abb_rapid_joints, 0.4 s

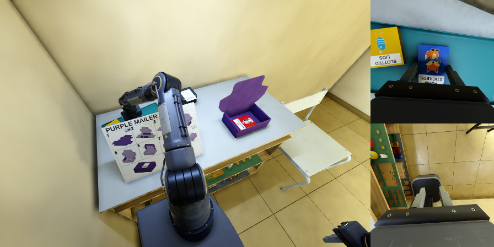R joints -28 28 -14 110 -17 49 27, 413 -123 162, 0 0 -100, 0 -100 0, 36. L joints 76 49 -46 72 55 44 -30, -50 769 18, -6 23 -97, 98 22 -1, 73. Torso joints 572. Base. Head 66 50. Camera 3 72 741, 26 58 -77, 91 -41 0
T_ROB_R: MoveAbsJ [-28.0,28.0,-14.1,109.8,-16.5,49.3,26.7], vmax, fine, tool0;
T_ROB_R: g_MoveTo 35.9;
T_ROB_L: MoveAbsJ [76.4,48.5,-45.8,72.0,54.8,43.8,-29.8], vmax, fine, tool0;
T_ROB_L: g_MoveTo 72.8;
Set_torso [571.7];
Set_base [0.0,0.0,0.0];
Set_head [66.0,50.4];

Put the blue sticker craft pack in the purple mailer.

T_ROB_L: MoveAbsJ [67.6,38.0,-49.9,77.8,47.1,46.9,-29.2], vmax, fine, tool0;
T_ROB_L: g_MoveTo 68.2;
Set_base [0.2,-0.2,0.0];
Set_head [65.9,50.4];
